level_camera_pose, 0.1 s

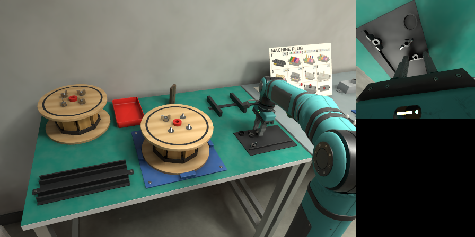R 399 700 873, 0 100 0, -19 0 98, 38. Camera 728, 3 60 80, 100 -5 0
R600675468500600500481500598038

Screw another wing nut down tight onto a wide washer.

R600675468500600500481500598000
